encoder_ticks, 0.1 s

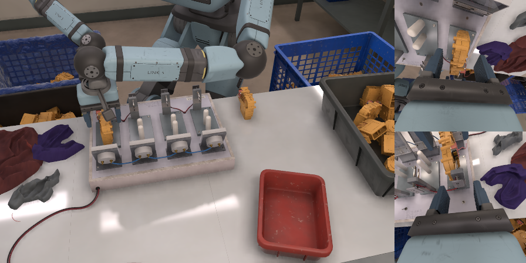R joints 74 21 -98 98 18 -36 68, 631 69 121, 61 62 -49, 71 -71 0, 51. L joints 66 23 -61 74 67 -99 92, 711 170 141, -3 -6 -100, 75 -66 2, 66. Torso joints 237. Camera 1174 775 753, -61 -40 -68, -55 84 0
2891,2289,932,3158,2256,1633,2817,51,2798,2312,1350,2888,2808,918,3090,66,237

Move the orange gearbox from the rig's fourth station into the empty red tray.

2888,2273,931,3133,2259,1641,2812,51,2776,2310,1343,2877,2792,943,3081,66,237
